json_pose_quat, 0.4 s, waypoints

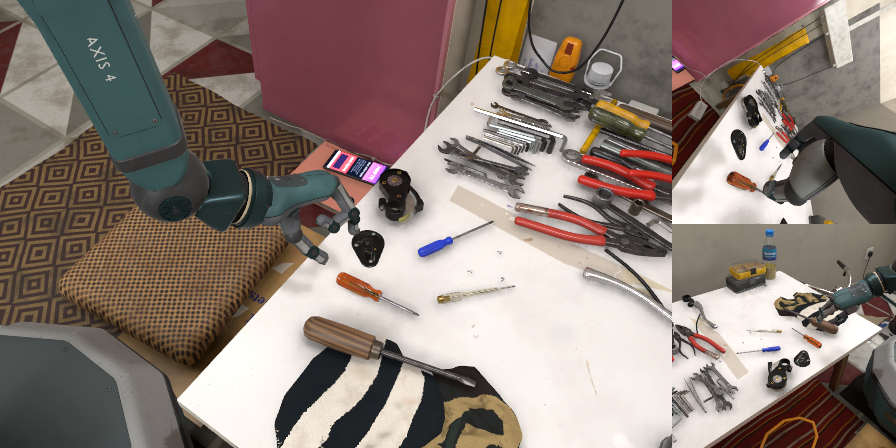R 460 -287 502, 15 -43 -89, 93 -24 27, 24, tips 15 20 125, 15 73 125, 6 44 74. Camera 80 -556 1086, 53 37 -76, 58 -82 0
{"arm": {"position": [0.460, -0.287, 0.502], "rotation": [0.221, 0.784, 0.576, -0.069], "gripper": 0.024, "thumb": [0.015, 0.020, 0.125], "index": [0.015, 0.073, 0.125], "middle": [0.006, 0.044, 0.074]}}

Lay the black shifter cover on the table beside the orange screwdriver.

{"arm": {"position": [0.447, -0.271, 0.535], "rotation": [0.207, 0.842, 0.498, 0.029], "gripper": 0.072, "thumb": [0.015, -0.012, 0.123], "index": [0.015, 0.105, 0.124]}}
